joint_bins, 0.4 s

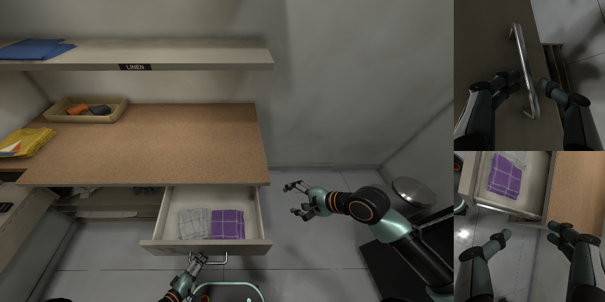R joints -20 48 132 56 -63 9, 410 -234 892, 44 44 -79, 80 21 56, 59, tips 0 -39 145, 12 37 146, -12 38 146. L joints -43 -5 91 102 -29 -126, 259 100 653, 74 -46 -49, -41 26 -87, 30, tips 0 24 145, 12 -23 146, -12 -23 146. Torso joints 705. Base. Head 0 48. Camera 129 -1 1466, 67 0 -74, 0 -100 0

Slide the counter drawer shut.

128 128 128 128 128 128 121 128 128 128 128 128 128 128 128 128 128 127 128 127 128 128 46 128 124 128 128 131 128 128 131 128 128 128 128 128 128 128
